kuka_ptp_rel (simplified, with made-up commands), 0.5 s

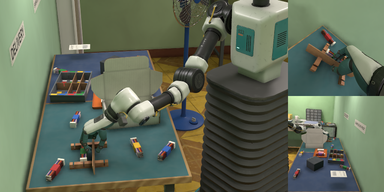R joints 53 -16 43 -43 -62 50, 709 -126 33, 9 -6 -99, 85 -51 11, 15, tips 15 31 125, 23 62 126, 6 60 124, -10 40 66, -22 39 60. Torso joints 300. Base. Camera 1311 975 881, -54 -71 -46, -80 61 -1

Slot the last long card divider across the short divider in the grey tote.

PTP_REL {A1 0.20, A2 0.10, A3 -0.33, A4 0.23, A5 0.13, A6 0.12}
GRIP(5.2)
SET_thumb({thumb_x 0.1, thumb_y 5.4, thumb_z 0.1})
SET_index({index_x -0.7, index_y -5.6, index_z -0.3})
SET_middle({middle_x -0.4, middle_y -5.7, middle_z 0.7})
